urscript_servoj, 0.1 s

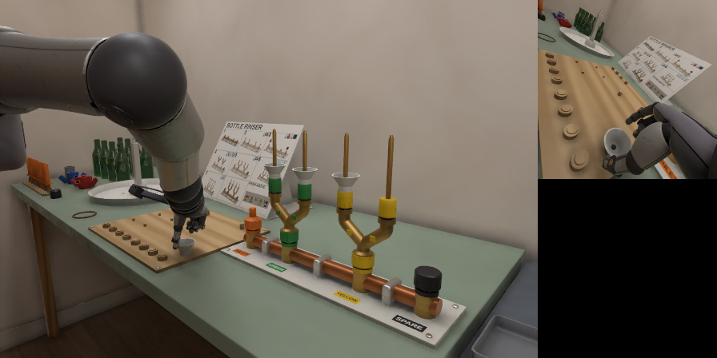R joints 86 78 55 128 -142 -15 56, 376 -115 40, -5 35 -94, 87 47 13, 39, tips 12 4 104, 12 74 105, 6 37 62, -8 34 55. Torso joints 760. Base. Camera -16 -775 318, 69 70 -20, 71 -71 -1
servoj([1.5014, 1.3553, 0.9605, 2.2291, -2.4747, -0.2552, 0.9720])
rq_move(132)
set_thumb([0.012, 0.004, 0.104])
set_index([0.012, 0.074, 0.105])
set_middle([0.006, 0.037, 0.062])
set_ring([-0.008, 0.034, 0.055])
set_torso([0.760])
set_base([0.000, 0.000, 0.0000])

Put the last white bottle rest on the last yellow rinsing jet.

servoj([1.3792, 1.3256, 1.0329, 2.1846, -2.6092, -0.2315, 1.0759])
rq_move(133)
set_index([0.013, 0.075, 0.105])
set_base([0.000, 0.000, -0.0003])
